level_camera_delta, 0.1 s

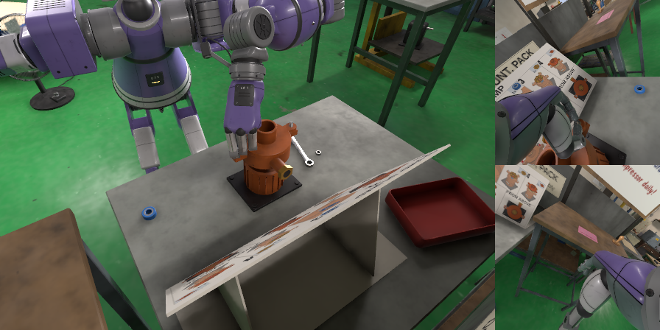R -568 333 357, 0 100 0, 36 0 -93, 96, tips 15 -12 123, 21 106 124, 4 106 125, -13 107 122. L -25 409 443, 0 100 0, 8 0 100, 2, tips 18 -34 106, 18 -58 108, 7 -44 71, -10 -40 63. Base. Camera 550, -1 71 70, 100 2 0

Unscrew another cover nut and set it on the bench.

R500500500 L500501501500444500498t500494498i501507497m500500498r500500498 B500500500
